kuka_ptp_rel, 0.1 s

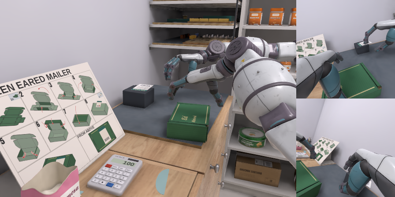R joints 62 49 -49 90 99 -28 -25, 817 -187 150, 25 51 -82, 73 46 51, 52, tips 21 22 153, 30 94 155, 6 95 155. L joints 52 25 -48 117 10 -86 70, 677 -14 124, 16 -26 -95, -98 -19 -11, 119, tips 21 31 141, 30 -148 142, 5 -148 142. Torso joints 511. Base. Camera 466 859 422, 40 -86 -31, -90 -43 1

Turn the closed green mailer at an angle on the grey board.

R: PTP_REL {A1 -2.96, A2 -1.20, A3 4.03, A4 -0.95, A5 4.20, A6 0.06, A7 -7.30}
R: GRIP(51.2)
L: PTP_REL {A1 0.44, A2 -0.23, A3 1.00, A4 -1.06, A5 2.93, A6 -0.11, A7 -0.65}
